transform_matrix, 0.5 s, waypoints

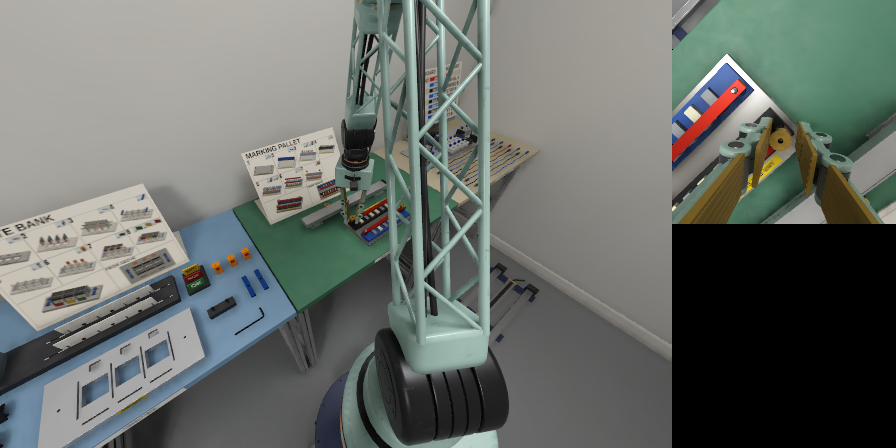R 553 -287 71, 0 0 -100, 75 66 0, 31. Camera 45 162 717, 56 -41 -71, -59 -81 0
matrix: -0.656 0.755 -0.001 0.553 0.755 0.656 -0.005 -0.287 -0.003 -0.004 -1.000 0.071; gripper: 0.031

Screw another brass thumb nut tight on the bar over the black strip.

matrix: -0.657 0.754 -0.001 0.553 0.754 0.657 0.001 -0.294 0.001 -0.001 -1.000 0.071; gripper: 0.030
